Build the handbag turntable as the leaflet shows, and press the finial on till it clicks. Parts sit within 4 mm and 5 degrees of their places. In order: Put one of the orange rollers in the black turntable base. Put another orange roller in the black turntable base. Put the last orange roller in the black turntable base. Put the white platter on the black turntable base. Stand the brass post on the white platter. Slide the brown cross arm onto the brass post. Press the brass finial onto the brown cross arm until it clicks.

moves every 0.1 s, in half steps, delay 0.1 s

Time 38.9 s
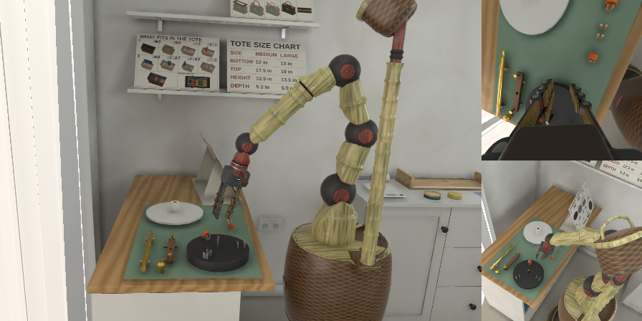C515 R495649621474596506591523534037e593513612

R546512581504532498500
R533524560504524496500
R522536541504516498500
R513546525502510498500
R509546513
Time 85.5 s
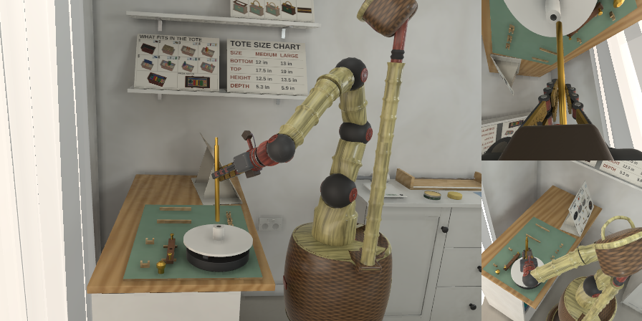C515 R490601582433544560433498426015e594516609

R522514501514496505500
R510518503
R504514502502500502500
R504508502
R504502502500500500500
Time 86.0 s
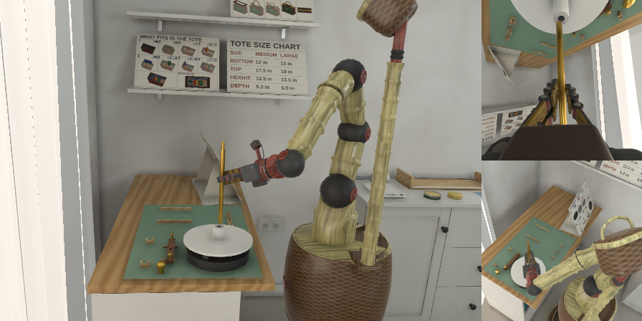C515 R492605582431538561434501425015e593517607

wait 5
R502496502
hold
hold
R500498502
R496498498500500502500
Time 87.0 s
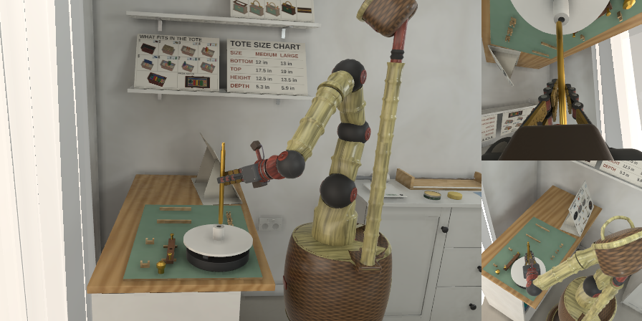C515 R493606582431538561434501425015e593517607

R496500498
R498504500498500502500
R500506502
R502506502
R504506502
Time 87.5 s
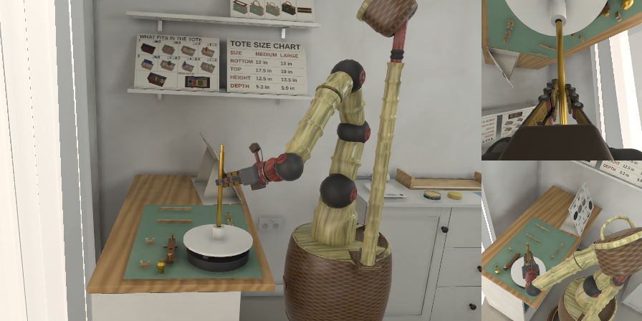C515 R491607581430538561434499425015e591517605

R502506502
R502506502
R502506502
R502508502
R502508502
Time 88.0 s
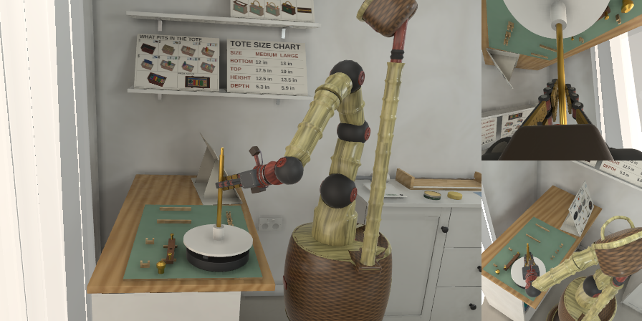C515 R492610581430538561434500425015e590518604

R502506502
R502506502
R502506502
R502508502
R502506502
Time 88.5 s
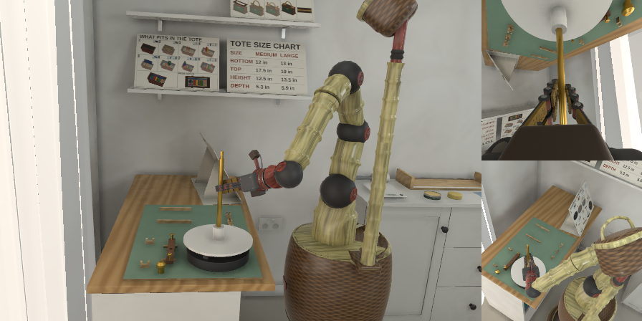C515 R492613581430538561434500425015e589519602

R502506502
R502506502
R502508502
R502504502
hold
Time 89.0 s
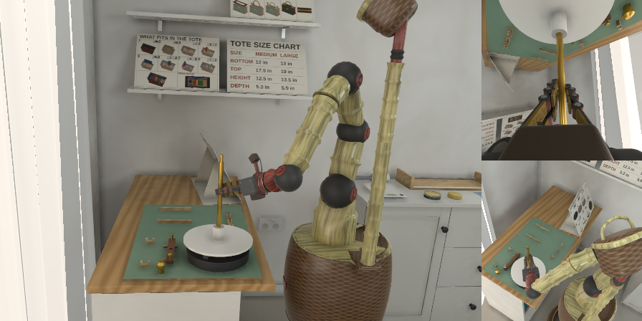C515 R491616581430538561434500425015e588519601

R500500504
hold
hold
R502496502
hold
hold
